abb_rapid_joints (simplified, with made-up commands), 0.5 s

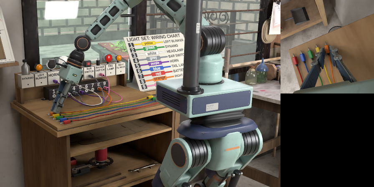R joints -11 54 44 102 -39 22 -21, 391 458 46, -1 43 -91, 100 3 0, 19. Torso joints 361. Camera -1146 883 530, 85 -45 -26, -46 -89 1
MoveAbsJ [-10.5,54.2,44.1,102.2,-39.4,21.8,-21.2], v10, fine, tool0;
g_MoveTo 18.8;
Set_torso [361.1];

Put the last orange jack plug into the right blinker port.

MoveAbsJ [-11.4,54.8,43.3,101.7,-39.6,21.2,-20.8], v20, fine, tool0;
g_MoveTo 0.0;
